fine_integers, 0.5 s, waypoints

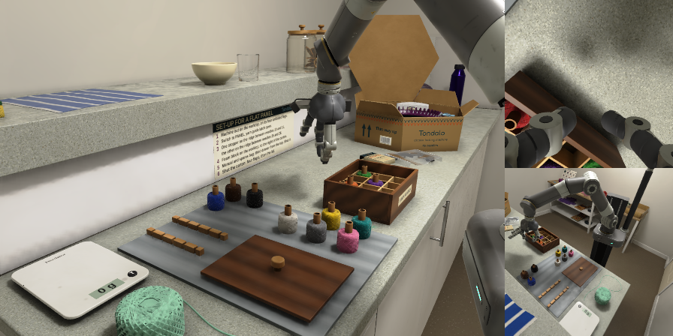R 471 -502 135, 6 -13 -99, 44 -89 15, 23, tips 0 -24 176, 30 124 157, 0 22 179, -30 125 157. Base. Camera 285 567 442, 33 -89 -31, -94 -35 -1
47050,-50228,13509,29188,6845,431,2320,0,-2427,17621,3034,12415,15750,0,2223,17868,-3034,12493,15681,0,0,0

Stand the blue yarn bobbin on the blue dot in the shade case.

62148,-37781,12394,29821,5870,283,2344,0,-2446,17617,3034,12402,15790,0,2237,17863,-3034,12465,15723,2,0,-4
